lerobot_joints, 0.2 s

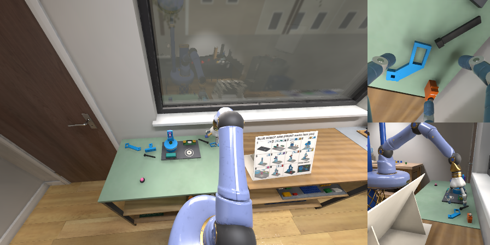R joints 10 55 -5 78 4 35 -13, 654 -150 876, 20 -8 -98, 98 -3 21, 101, tips 0 -62 147, 48 28 147, -50 29 147. Torso joints 591. Base. Camera 24 145 1623, 75 -6 -66, -8 -100 0
{"j1.pos": 10.0, "j2.pos": 55.0, "j3.pos": -5.5, "j4.pos": 78.1, "j5.pos": 4.2, "j6.pos": 34.6, "j7.pos": -13.4, "grip.pos": 71, "thumb_x.pos": 0.0, "thumb_y.pos": -61.6, "thumb_z.pos": 146.8, "index_x.pos": 48.4, "index_y.pos": 28.4, "index_z.pos": 146.9, "middle_x.pos": -49.6, "middle_y.pos": 28.9, "middle_z.pos": 147.0, "t1.pos": 591.1, "forward.pos": 0.0, "left.pos": 0.0, "turn_left.pos": 0.0}

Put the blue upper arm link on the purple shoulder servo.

{"j1.pos": 10.8, "j2.pos": 56.7, "j3.pos": -8.3, "j4.pos": 74.2, "j5.pos": 8.9, "j6.pos": 40.6, "j7.pos": -3.0, "grip.pos": 58, "thumb_x.pos": 0.0, "thumb_y.pos": -53.6, "thumb_z.pos": 146.8, "index_x.pos": 38.4, "index_y.pos": 22.4, "index_z.pos": 146.9, "middle_x.pos": -40.6, "middle_y.pos": 22.9, "middle_z.pos": 147.0, "t1.pos": 591.1, "forward.pos": 0.1, "left.pos": 0.0, "turn_left.pos": 0.0}
